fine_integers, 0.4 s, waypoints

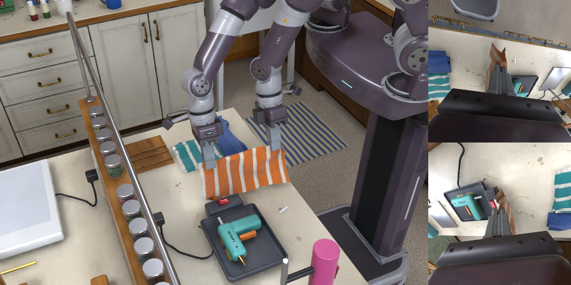R 539 56 942, 0 26 -97, -8 -96 -26, 3. L 351 59 942, -1 26 -96, -1 96 26, 3. Base. Camera 823 925 1780, -25 -72 -64, -93 36 -4
53877,5634,94227,-28785,1146,130,256,35086,5911,94188,228,-31028,-4178,272,0,0,0

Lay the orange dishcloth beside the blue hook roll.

53910,-1191,86504,-28903,2571,276,387,35261,-768,86523,241,-31100,-3782,419,3,-1,1
